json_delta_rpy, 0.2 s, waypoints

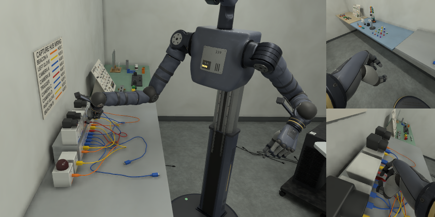R 499 -496 130, 25 -25 -93, -70 -71 0, 3, tips 15 32 107, 18 60 109, 5 40 64, -10 38 59, -21 38 54. L 265 371 241, 19 -49 -85, -93 -36 0, 17, tips 15 -24 124, 15 -69 126, 6 -43 74, -9 -40 66, -21 -39 60. Base. Camera 1180 629 776, -69 -60 -40, -67 74 5

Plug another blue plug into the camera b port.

{"right": {"position": {"x": -8.8, "y": 8.2, "z": 19.9}, "grip": 0.11, "thumb": {"thumb_x": 1.1, "thumb_y": -4.2, "thumb_z": -0.2}, "index": {"index_x": -1.0, "index_y": 6.8, "index_z": -0.5}, "middle": {"middle_x": 1.0, "middle_y": 1.0, "middle_z": 5.0}, "ring": {"ring_x": 0.0, "ring_y": 1.0, "ring_z": 3.0}, "little": {"little_x": 0.0, "little_y": 1.0, "little_z": 3.0}}, "left": {"position": {"x": -0.1, "y": -0.1, "z": 0.1}, "grip": 0.18, "thumb": {"thumb_x": 0.2, "thumb_y": 0.3, "thumb_z": 0.0}, "index": {"index_x": -0.1, "index_y": -0.2, "index_z": 0.0}, "middle": {"middle_x": -0.1, "middle_y": 0.0, "middle_z": 0.0}, "ring": {"ring_x": 0.0, "ring_y": 0.0, "ring_z": 0.1}, "little": {"little_x": 0.3, "little_y": -0.1, "little_z": -0.5}}, "base": {"forward": -0.1, "left": 0.0, "turn_left": 0.0}}
